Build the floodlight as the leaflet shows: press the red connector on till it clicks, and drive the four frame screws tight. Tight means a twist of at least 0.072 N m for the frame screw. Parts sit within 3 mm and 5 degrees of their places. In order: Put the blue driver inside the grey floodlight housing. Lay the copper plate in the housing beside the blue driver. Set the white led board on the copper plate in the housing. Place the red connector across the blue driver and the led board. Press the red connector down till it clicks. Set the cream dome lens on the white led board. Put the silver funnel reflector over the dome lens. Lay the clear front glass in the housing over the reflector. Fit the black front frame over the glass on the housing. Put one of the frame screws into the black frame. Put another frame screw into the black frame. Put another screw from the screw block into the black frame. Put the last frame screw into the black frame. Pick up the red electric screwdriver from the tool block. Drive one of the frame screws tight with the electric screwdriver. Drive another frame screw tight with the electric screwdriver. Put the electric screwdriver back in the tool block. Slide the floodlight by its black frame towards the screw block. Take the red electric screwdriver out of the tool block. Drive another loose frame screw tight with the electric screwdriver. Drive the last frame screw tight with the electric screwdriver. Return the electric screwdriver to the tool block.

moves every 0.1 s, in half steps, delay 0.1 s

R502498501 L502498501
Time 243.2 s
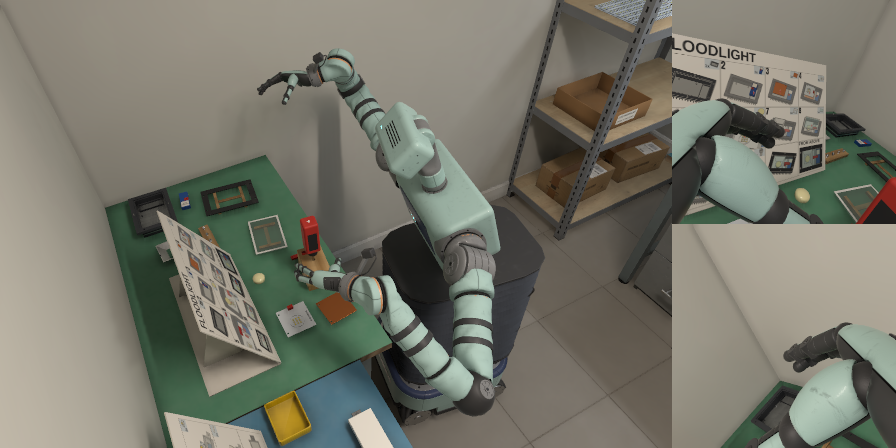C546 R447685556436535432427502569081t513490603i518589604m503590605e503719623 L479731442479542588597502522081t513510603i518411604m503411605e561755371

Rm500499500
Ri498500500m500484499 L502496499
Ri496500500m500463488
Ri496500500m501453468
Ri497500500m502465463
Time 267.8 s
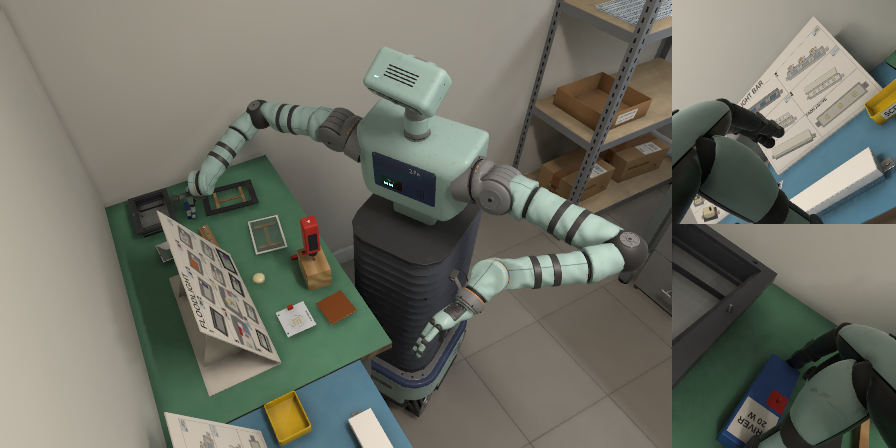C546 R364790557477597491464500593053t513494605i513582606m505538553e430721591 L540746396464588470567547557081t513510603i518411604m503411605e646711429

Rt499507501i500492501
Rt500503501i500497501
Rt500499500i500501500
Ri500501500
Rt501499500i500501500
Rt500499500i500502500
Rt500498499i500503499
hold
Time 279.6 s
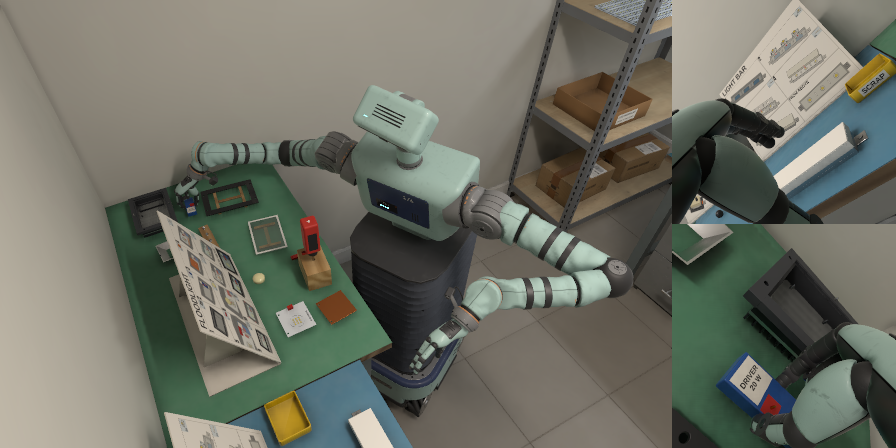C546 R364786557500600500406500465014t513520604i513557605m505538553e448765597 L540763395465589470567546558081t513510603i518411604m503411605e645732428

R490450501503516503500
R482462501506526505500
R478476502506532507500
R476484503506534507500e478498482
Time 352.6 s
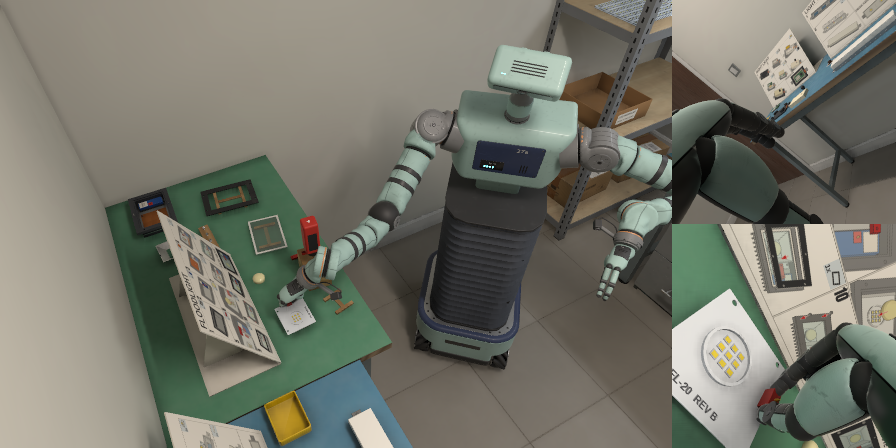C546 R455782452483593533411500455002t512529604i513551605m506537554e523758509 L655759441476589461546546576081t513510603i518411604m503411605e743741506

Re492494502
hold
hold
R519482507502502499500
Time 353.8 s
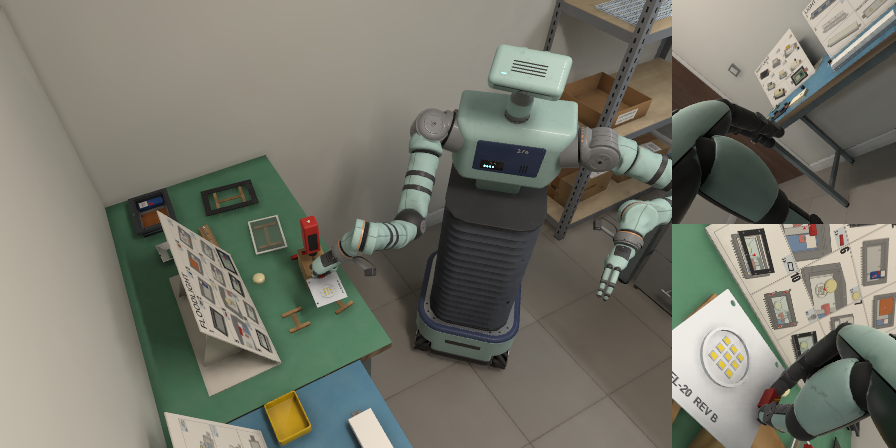C546 R483758460489592537404500471003t512529604i513551605m506538553e546759500 L655759441476589461546546576081t513510603i518411604m503411605e743741506

R573436549506514500500
R561440565506510498500e545494489
R545446581504508499500e524502497
R526456593504504499500e508510506
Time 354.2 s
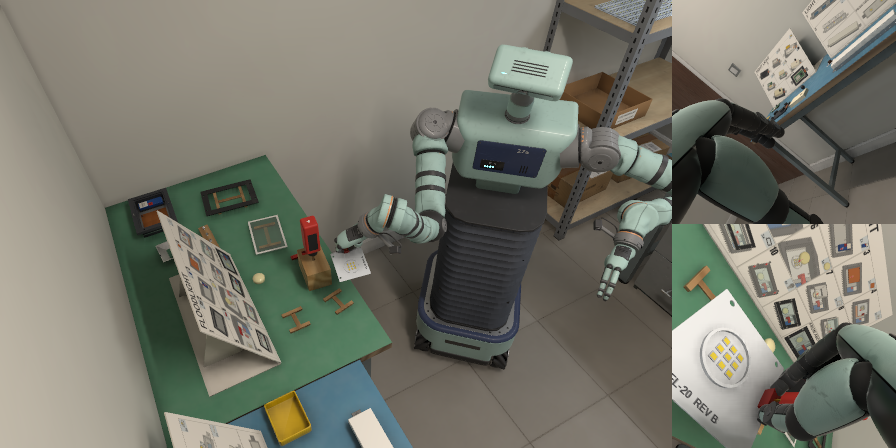C546 R498745473492591540402500479003t512529604i513551605m506538553e556759498 L655760441476589461546546576081t513510603i518411604m503411605e743741506

R507466602504500499500
R492478607502496499500
R482488608502494499500e486514508
R471494605502492499500e481510506
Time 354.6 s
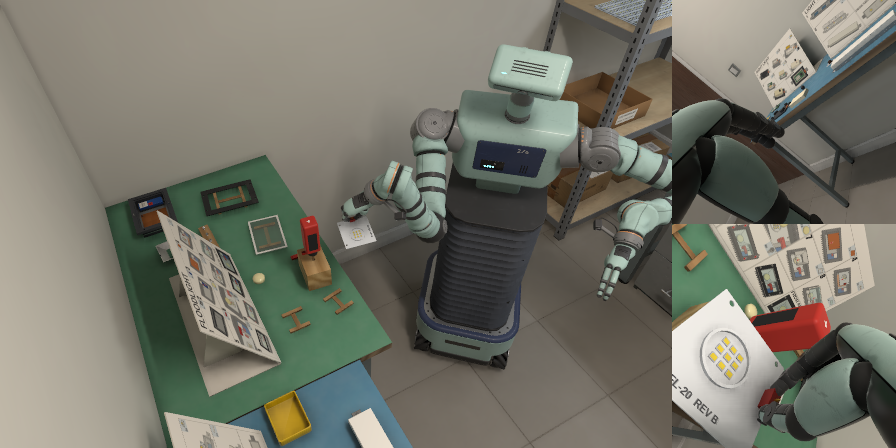C546 R499739495491591540403500477003t512529604i513551605m506538553e554762501 L655759441476589461546546576081t513510603i518411604m503411605e743741506

R459500602502492499500e467508510
R449510596504490499500e455512516
R441518591502490499500
R432526581502492499500t506529486
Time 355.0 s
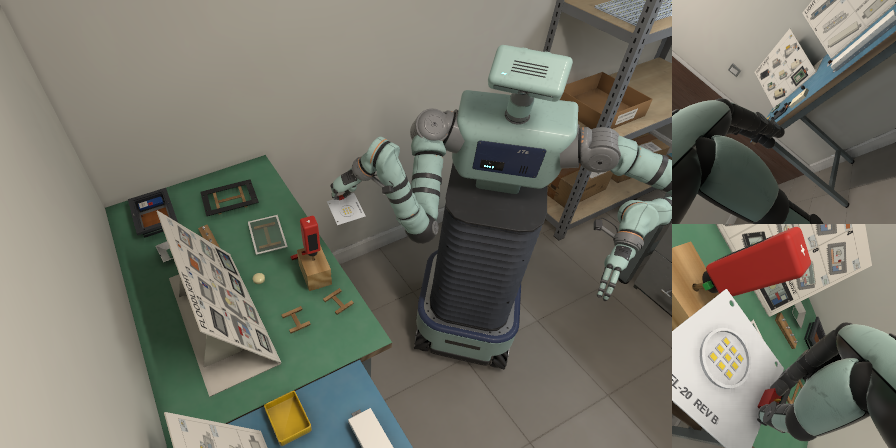C546 R491740513489591540404501471003t511529604i513551605m506538553e548764502 L655759441476589461546546576081t513510603i518411604m503411605e743741506

R423532571502490499500
R419540558501490502500
R416546546501492502500
R419546535501492502500e455536559
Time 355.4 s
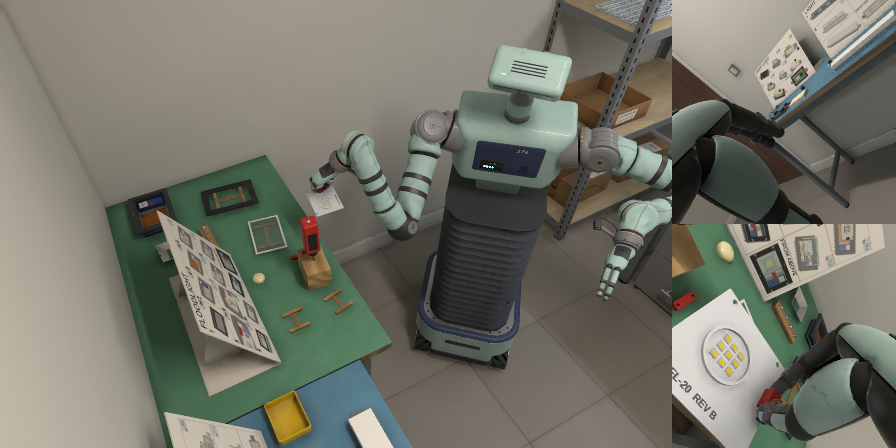C546 R475748528486591539407501464003t513529605i513551605m506538553e535768510 L655759441476589461546546576081t513510603i518411604m503411605e743741506

R426544526501492502500e463534559
R443534519500494500500e474524545
R460522514498496501500
R479510508
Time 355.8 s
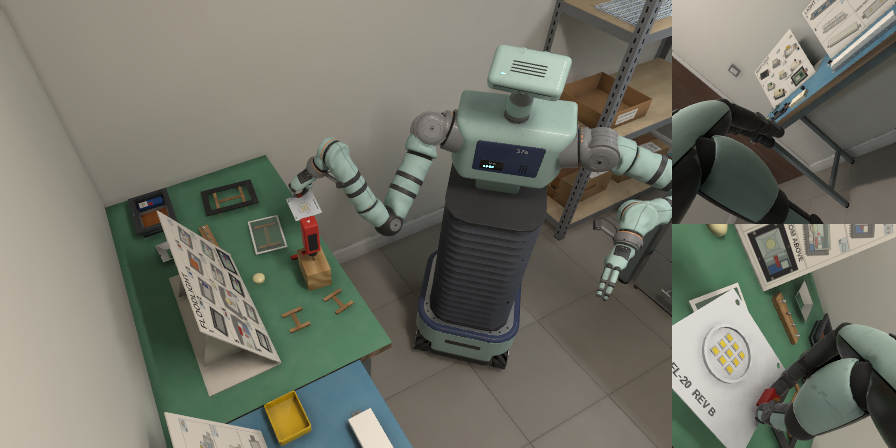C546 R458758535485591539409502459003t513529605i513551605m506538553e526775522 L655759441476589461546546576081t513510603i518411604m503411605e743741506

R494502502
hold
R501498502
R501496502 L501496502
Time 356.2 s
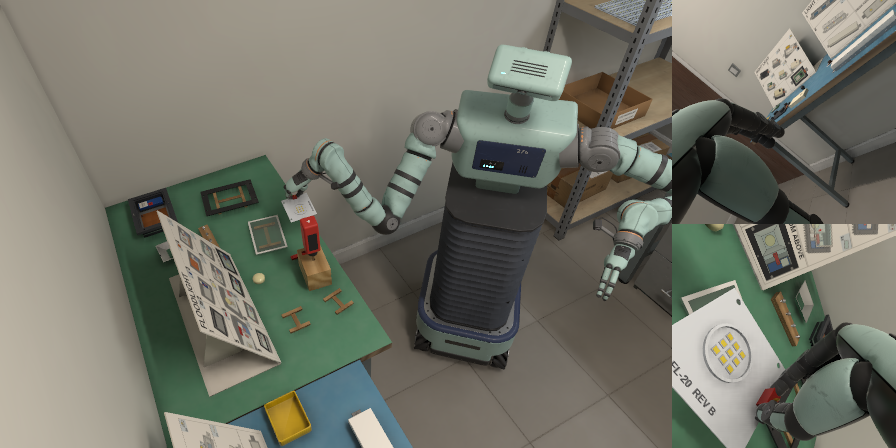C546 R456759535484591539409502459003t514529605i513551605m506538553e526775523 L655759441476589461546546576081t513510603i518411604m503411605e743741506

R501486504e511482486 L501484504e498492501
R501468504e520454477 L501466504498500501500e499478502
R501452504498500501500e525434478 L501452504e497464503
R501444504e525426480 L502444506e496456501
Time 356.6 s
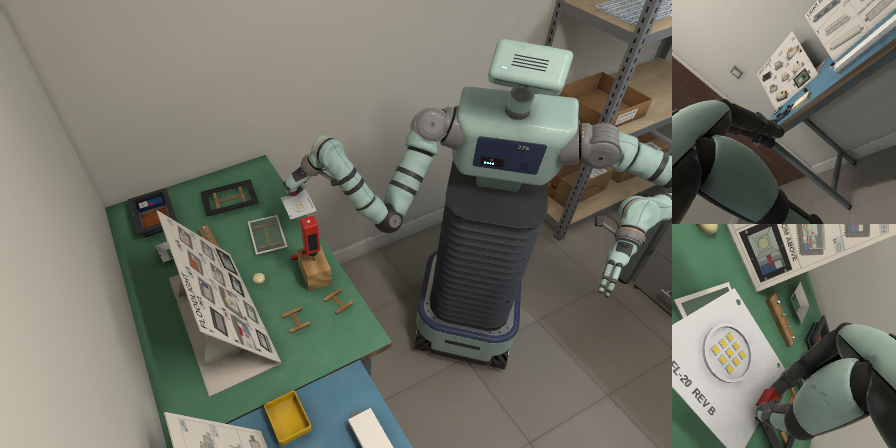C546 R456753535484591538409501459003t514529605i513551605m506538553e529766519 L655753441476589461546546576081t513510603i518411604m503411605e743736507

R501450502e525432486 L501448504e496456501
R500456500e523440493 L500456500e496462501
R500458500t503529486e523442493 L500458500e496464501
R498466501502500501500e525444494 L500466500e495470504
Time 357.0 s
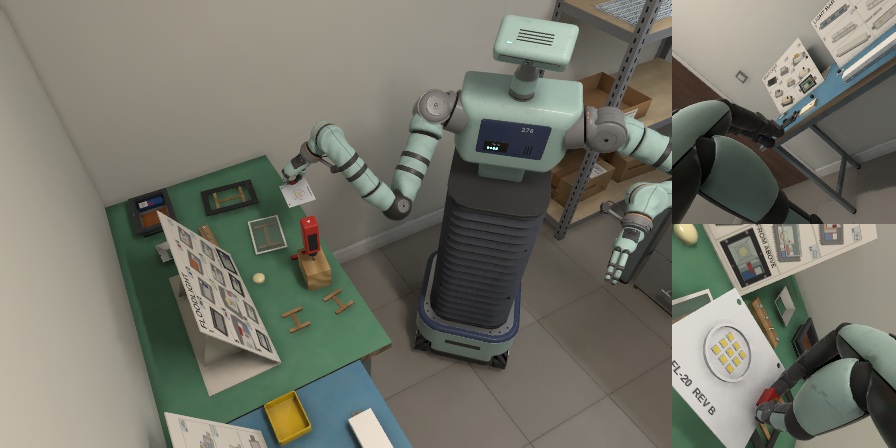C546 R456744535484591538409501459003t514529605i513551605m506538553e532754516 L655744441476589461546546576081t513510603i518411604m503411605e743728507

R500480500e528456496 L500480500502500499500e493482504
R500494500e517478495 L501494502e496496501
Re505496496 L501500502e498502499
R500498500 Le499502498
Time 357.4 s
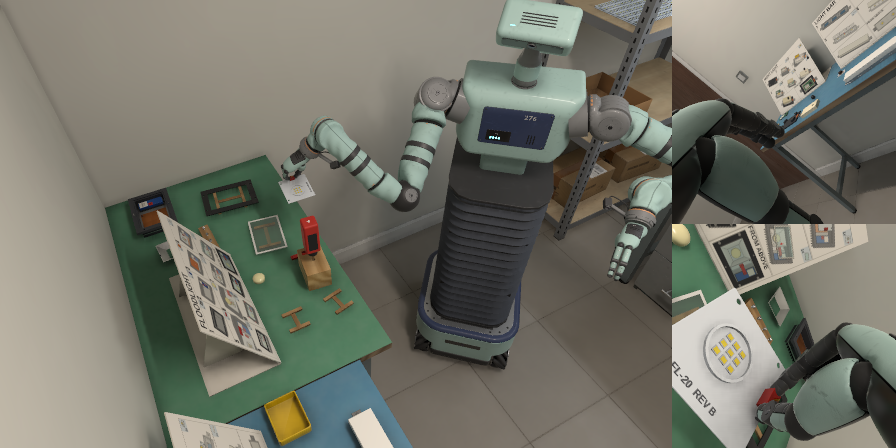C546 R456741535483591539409501459003t513529605i513551605m506538553e537745515 L655741441476589462546545576081t513510603i518411604m503411605e742724508

hold
hold
B501499499
B505493495
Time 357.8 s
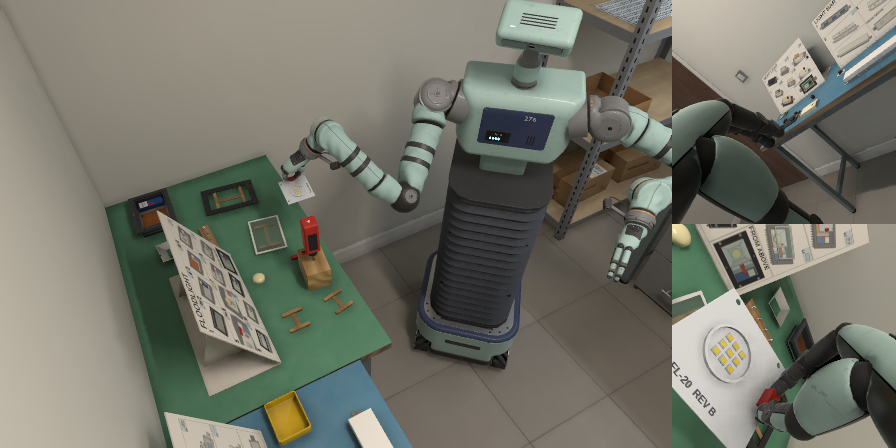C546 R456741535483591539409501459003t513529605i513551605m506538553e537745515 L655741441476589462546545576081t513510603i518411604m503411605e742724508

B512485489
B518476482
B524468476
B529462472
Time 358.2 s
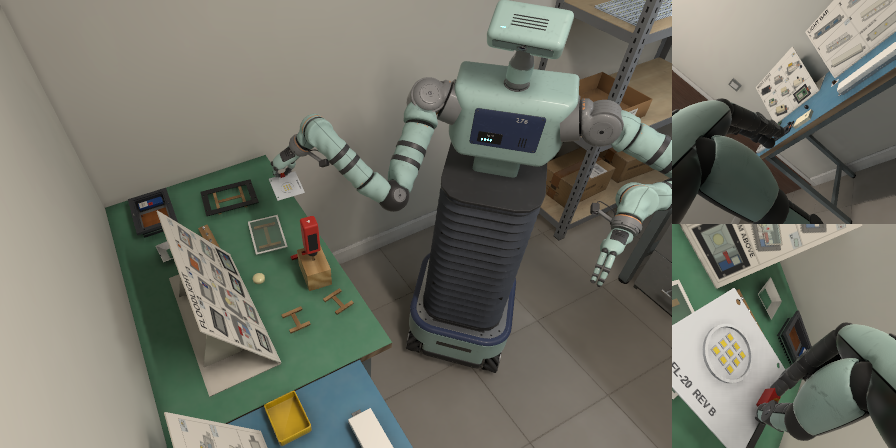C546 R446740539485591540407500463003t513529605i513551605m506538553e528745515 L641741436474589463549546574081t513510603i518411604m503411605e732724501

R496500501499500498500 B533457468
B536452465
B537449463
Rt502529486i506472486 B538448461
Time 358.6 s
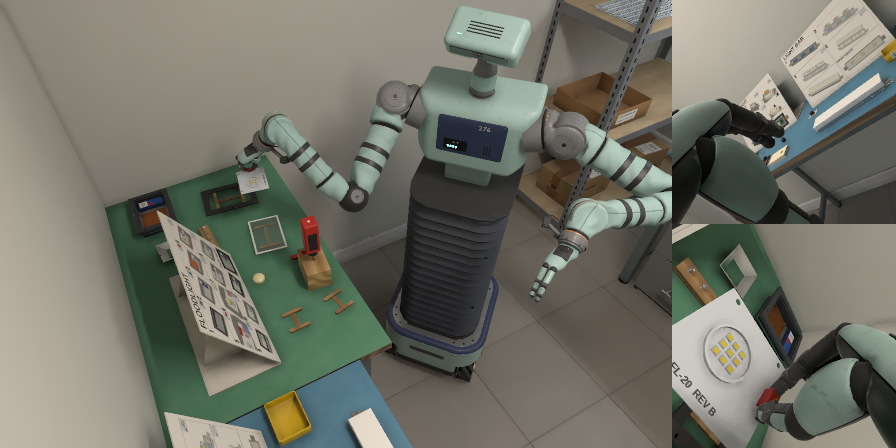C546 R420740548489591541404501472003t513529605i513551605m506538553e501745517 L602741426470589465557545569081t513510603i518411604m503411605e703724483

B539448461
B538449463
B535452465
B532457468
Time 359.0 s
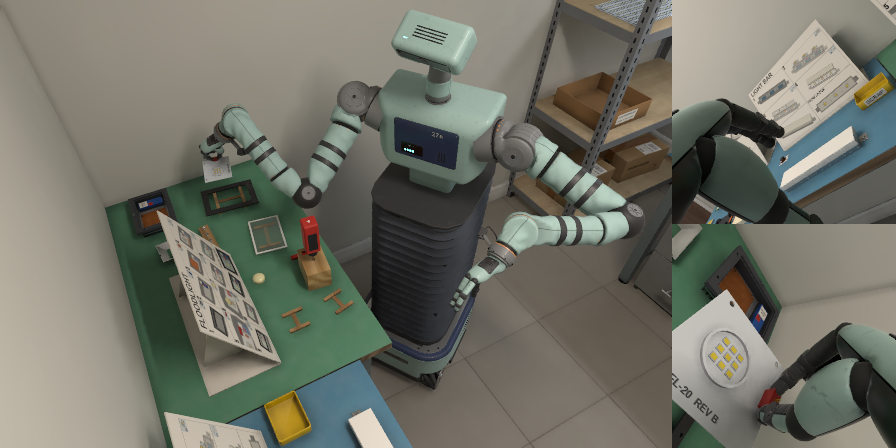C546 R391741563495591542401502484003t511529604i513551605m506538553e468745522 L558741421467589469564545562081t513510603i518411604m503411605e665724465

B528463473
B523470478
B517477483
B511485489
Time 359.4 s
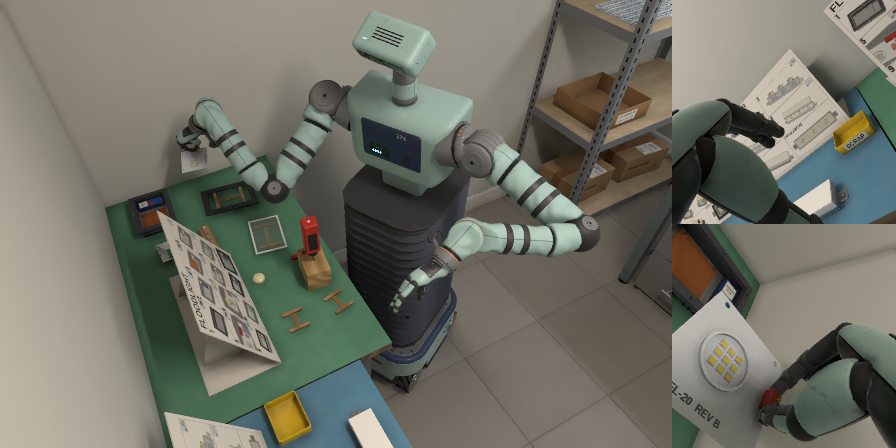C546 R372741576498591542400502492002t510529604i513551605m506538553e445745529 L528741420465589472569545556081t513510603i518411604m503411605e636724455

B505494495
hold
Rt507528486i506472485
hold
